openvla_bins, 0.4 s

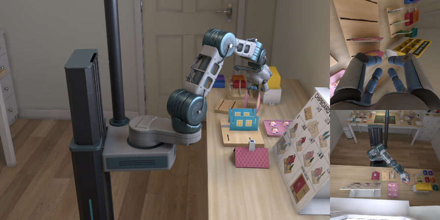R 454 -120 1916, 27 44 86, 85 -53 0, 31, tips 0 -25 158, 24 0 158, 0 25 158, -24 0 158. Base. Camera 856, -2 -91 -42

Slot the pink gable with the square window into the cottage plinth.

130 131 133 127 124 127 49 128 128 128 128 128 128 128 128 128 128 128 128 128 128 128
